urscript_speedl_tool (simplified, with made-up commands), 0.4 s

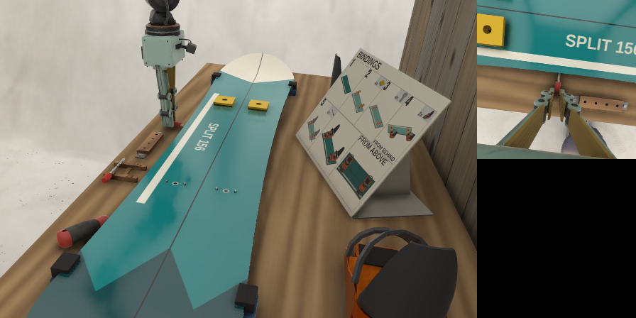R -169 485 1183, 6 100 -1, -18 0 -98, 12. Base. Camera 483, 3 46 89, 100 -7 0

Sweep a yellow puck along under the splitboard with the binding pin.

speedl(in_tool([0.059, -0.008, 0.009, 0.00, 0.04, 0.03]), a=5)
rq_move(255)
set_base([0.000, 0.000, 0.000])
